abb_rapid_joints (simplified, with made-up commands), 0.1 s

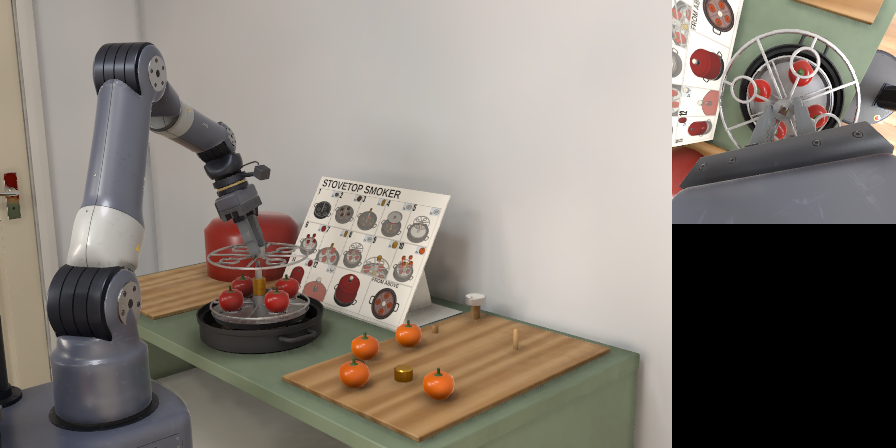R joints -34 30 80 -22 70 -84, 489 198 184, 21 -27 -94, -81 -58 -1, 27. Torso joints 512. Base. Camera -413 -1142 562, 62 75 -20, 77 -64 -3
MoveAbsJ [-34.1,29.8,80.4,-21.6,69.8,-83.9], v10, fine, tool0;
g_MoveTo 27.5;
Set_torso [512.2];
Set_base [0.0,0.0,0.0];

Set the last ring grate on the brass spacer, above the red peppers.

MoveAbsJ [-34.4,30.4,80.2,-21.7,69.5,-83.5], v30, fine, tool0;
g_MoveTo 16.8;
Set_base [0.0,-0.2,0.0];
